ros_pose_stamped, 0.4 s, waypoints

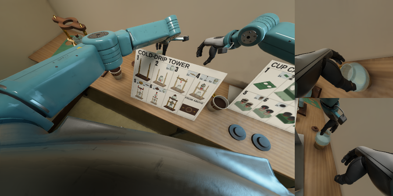R 592 -190 972, 0 1 -100, 87 49 0, 46, tips 15 16 125, 21 77 125, 4 78 125. L 661 35 919, -1 0 -100, -92 -40 1, 79, tips 15 0 125, 21 -93 125, 4 -93 125. Base. Camera 126 12 1349, 43 9 -90, 20 -98 0
right_pose: {position: {x: 0.5923, y: -0.1896, z: 0.9719}, orientation: {x: -0.507, y: -0.862, z: -0.003, w: 0.001}}
right_gripper: {position: 0.0463}
right_thumb: {thumb_x: 0.0150, thumb_y: 0.0159, thumb_z: 0.1246}
right_index: {index_x: 0.0213, index_y: 0.0770, index_z: 0.1251}
right_middle: {middle_x: 0.0042, middle_y: 0.0775, middle_z: 0.1249}
left_pose: {position: {x: 0.6610, y: 0.0350, z: 0.9186}, orientation: {x: 0.837, y: -0.546, z: -0.005, w: 0.000}}
left_gripper: {position: 0.0785}
left_thumb: {thumb_x: 0.0146, thumb_y: 0.0002, thumb_z: 0.1246}
left_index: {index_x: 0.0210, index_y: -0.0933, index_z: 0.1253}
left_middle: {middle_x: 0.0038, middle_y: -0.0932, middle_z: 0.1251}
base: {forward: 0.0000, left: 0.0000, turn_left: 0.000}

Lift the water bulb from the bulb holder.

right_pose: {position: {x: 0.5924, y: -0.1898, z: 0.9717}, orientation: {x: -0.507, y: -0.862, z: -0.003, w: 0.001}}
right_thumb: {thumb_x: 0.0150, thumb_y: 0.0163, thumb_z: 0.1242}
right_index: {index_x: 0.0213, index_y: 0.0774, index_z: 0.1249}
right_middle: {middle_x: 0.0039, middle_y: 0.0772, middle_z: 0.1252}
left_pose: {position: {x: 0.6612, y: 0.0345, z: 0.9101}, orientation: {x: 0.837, y: -0.546, z: -0.004, w: 0.000}}
left_gripper: {position: 0.0788}
left_thumb: {thumb_x: 0.0147, thumb_y: 0.0002, thumb_z: 0.1246}
left_index: {index_x: 0.0210, index_y: -0.0935, index_z: 0.1253}
left_middle: {middle_x: 0.0038, middle_y: -0.0931, middle_z: 0.1252}
